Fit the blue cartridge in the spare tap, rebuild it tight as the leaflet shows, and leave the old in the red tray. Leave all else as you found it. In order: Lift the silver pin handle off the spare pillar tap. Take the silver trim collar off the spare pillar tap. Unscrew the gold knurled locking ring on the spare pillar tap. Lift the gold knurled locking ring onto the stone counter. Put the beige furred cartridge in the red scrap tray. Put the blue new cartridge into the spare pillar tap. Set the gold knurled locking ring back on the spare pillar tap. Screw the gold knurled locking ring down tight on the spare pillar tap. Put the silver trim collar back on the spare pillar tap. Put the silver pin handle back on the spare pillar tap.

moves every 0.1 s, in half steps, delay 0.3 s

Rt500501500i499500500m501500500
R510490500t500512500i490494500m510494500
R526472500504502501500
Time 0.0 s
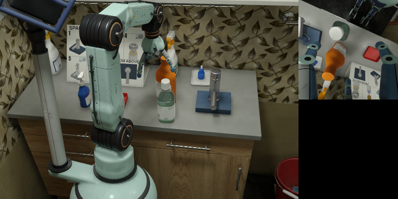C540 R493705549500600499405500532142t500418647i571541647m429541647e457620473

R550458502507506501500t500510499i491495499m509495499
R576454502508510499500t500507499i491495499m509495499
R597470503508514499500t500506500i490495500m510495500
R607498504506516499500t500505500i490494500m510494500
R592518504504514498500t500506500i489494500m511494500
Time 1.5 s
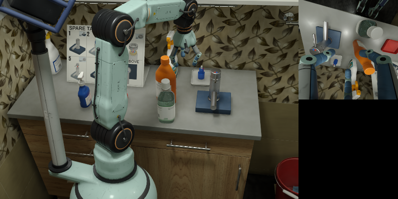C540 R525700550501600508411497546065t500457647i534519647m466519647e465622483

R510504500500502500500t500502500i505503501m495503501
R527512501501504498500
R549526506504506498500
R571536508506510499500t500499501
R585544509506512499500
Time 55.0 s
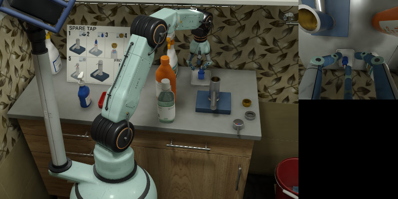C540 R546731585500600506420496560038t500474647i523514647m476513647e491644514

R515540561496502499500
R507526536
R503512515
hold
hold
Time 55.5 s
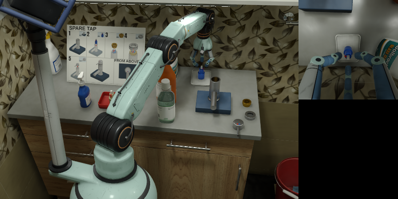C540 R552742606499600499422500563038t500474647i523514647m476513647e502675534

R500502500
hold
hold
R500514503500502500500
R499528507
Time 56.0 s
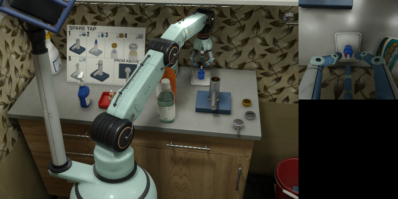C540 R552743607500600500422500563038t500474647i523514647m476513647e503679535

R501540506
R502544501t500506500i495497500m506497500
R500530500t500512500i490494500m511494500
R500510500t500509500i492495500m508495500
R500502500t500506497i492495496m508495496
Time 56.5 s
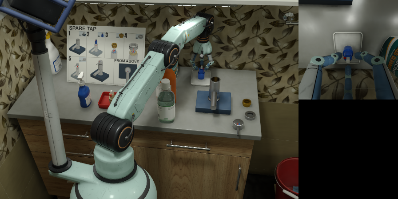C540 R552749608500600500423500563037t500474647i523513647m477513647e503682536

Rt500513493i484490490m517490490
R500500500t500520489i476486484m525486483
Rt500520489i475486484m525486484
R500496500
R500482500
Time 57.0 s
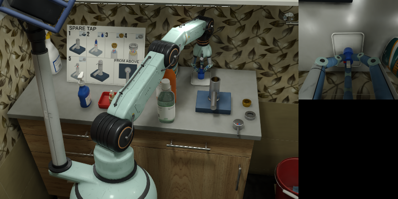C540 R552752608500600500423500563018t500483646i516508646m485508646e503682537

R500466497500502500500
R501450480503516500500
R502442458506536499500
R502440430510558500500
R504446408513576503500
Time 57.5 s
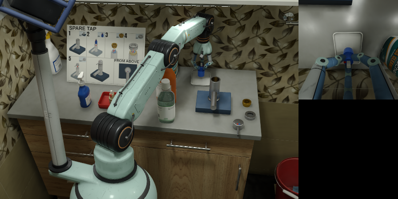C540 R552747607500600500424500565017t500484645i515508645m485508646e503681536

R504450398513584506500
R503452403514582508500
R504446406515582510500
R504440411516580512500
R511440419512574514500
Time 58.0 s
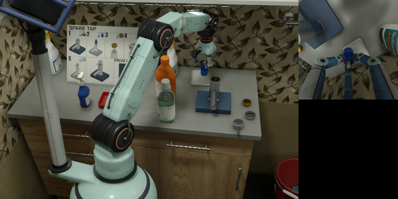C540 R553732586502599512478489597017t500484645i515509645m485508646e496651518

R518448430506564512500
R522466441500552510500
R524482448495542509500
R521494458495532506500
R518500468496522505500
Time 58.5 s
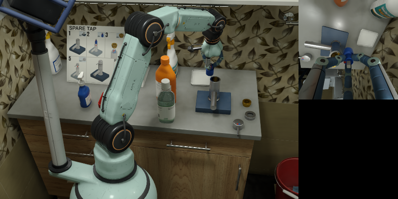C540 R556717563504598521546479586017t500484645i515509645m485508646e488634499

R510502485498510503500
R504502495
hold
hold
R500506503494502501500
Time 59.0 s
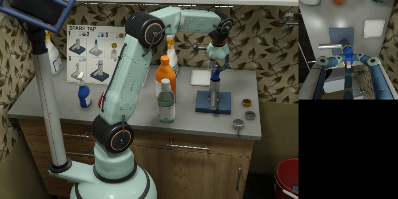C540 R560716555503598518565484574017t500484645i515509645m485508646e488633496

R501512508489502501500
R503516512483502502500
R503518512482502503500
R501518508483500502500
R501514506487500500500
R499508504
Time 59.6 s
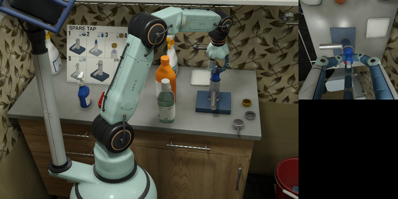C540 R560718556502599510566491575017t500484645i515509645m485508646e491635500

hold
hold
R500518500
R500536500
R500536500
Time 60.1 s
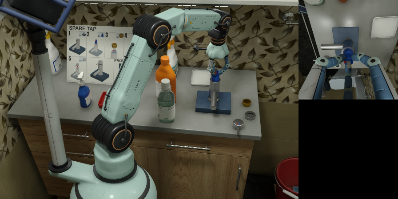C540 R561722557501600501566499575017t500484645i515509645m485508646e494639504

R500528500
R500514500
R500504500
hold
hold
